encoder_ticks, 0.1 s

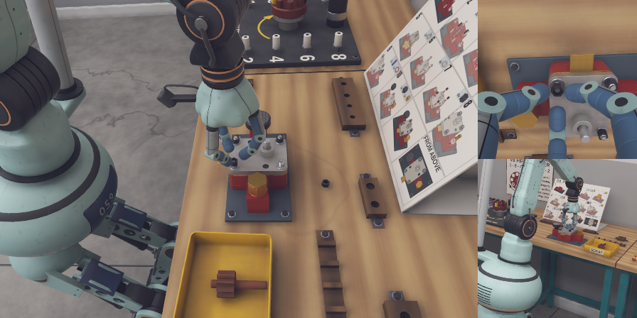R joints 5 0 121 2 48 -72, 354 -31 917, 1 1 -100, 42 91 1, 18, tips 0 -17 146, 15 9 146, -15 8 146. Torso joints 162. Base. Camera 467 -460 1359, -16 67 -72, 98 17 -7
2109,2044,3422,2073,2595,1231,18,0,-17,146,15,9,146,-15,8,146,162,0,0,2048

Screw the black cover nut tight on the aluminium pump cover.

2109,2043,3423,2073,2596,1231,10,0,-13,146,12,7,146,-11,6,146,162,0,0,2048
